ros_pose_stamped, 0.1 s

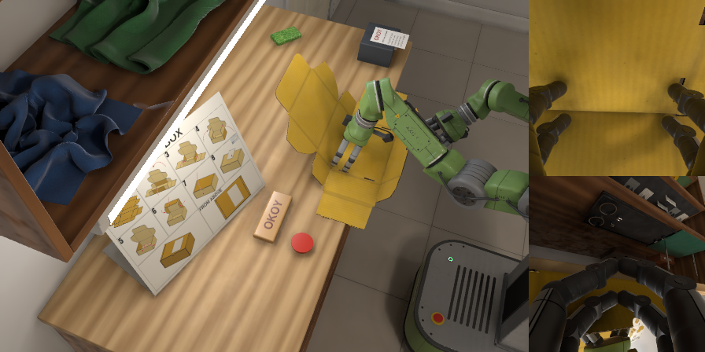R 420 -53 881, 61 46 -64, -60 80 0, 0, tips 18 -5 146, 18 8 146, -18 7 146, -18 -6 146. L 601 34 881, 22 -3 -98, 0 100 -3, 96, tips 18 56 147, 18 -56 147, -18 -55 147, -18 56 147. Base. Camera 472 967 1999, 22 -55 -81, -92 -38 0
right_pose: {position: {x: 0.4205, y: -0.0527, z: 0.8815}, orientation: {x: -0.287, y: 0.858, z: 0.136, w: 0.403}}
right_gripper: {position: 0.0000}
right_thumb: {thumb_x: 0.0183, thumb_y: -0.0047, thumb_z: 0.1462}
right_index: {index_x: 0.0184, index_y: 0.0081, index_z: 0.1463}
right_middle: {middle_x: -0.0184, middle_y: 0.0066, middle_z: 0.1461}
right_ring: {ring_x: -0.0184, ring_y: -0.0060, ring_z: 0.1460}
left_pose: {position: {x: 0.6008, y: 0.0340, z: 0.8806}, orientation: {x: -0.002, y: 0.994, z: -0.013, w: 0.110}}
left_gripper: {position: 0.0961}
left_thumb: {thumb_x: 0.0185, thumb_y: 0.0563, thumb_z: 0.1471}
left_index: {index_x: 0.0184, index_y: -0.0558, index_z: 0.1472}
left_middle: {middle_x: -0.0184, middle_y: -0.0554, middle_z: 0.1470}
left_ring: {ring_x: -0.0184, ring_y: 0.0556, ring_z: 0.1469}
base: {forward: 0.0000, left: 0.0000, turn_left: 0.000}

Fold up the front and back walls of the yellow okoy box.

right_pose: {position: {x: 0.4493, y: -0.0519, z: 0.9035}, orientation: {x: -0.297, y: 0.876, z: 0.123, w: 0.360}}
right_gripper: {position: 0.0002}
right_thumb: {thumb_x: 0.0183, thumb_y: -0.0024, thumb_z: 0.1451}
right_index: {index_x: 0.0184, index_y: 0.0041, index_z: 0.1446}
right_middle: {middle_x: -0.0184, middle_y: 0.0021, middle_z: 0.1443}
right_ring: {ring_x: -0.0184, ring_y: -0.0023, ring_z: 0.1444}
left_pose: {position: {x: 0.5987, y: 0.0356, z: 0.8659}, orientation: {x: -0.003, y: 0.994, z: 0.003, w: 0.107}}
left_gripper: {position: 0.0959}
left_thumb: {thumb_x: 0.0188, thumb_y: 0.0562, thumb_z: 0.1474}
left_index: {index_x: 0.0184, index_y: -0.0553, index_z: 0.1488}
left_middle: {middle_x: -0.0184, middle_y: -0.0554, middle_z: 0.1469}
left_ring: {ring_x: -0.0184, ring_y: 0.0556, ring_z: 0.1471}
base: {forward: -0.0001, left: 0.0001, turn_left: 0.000}
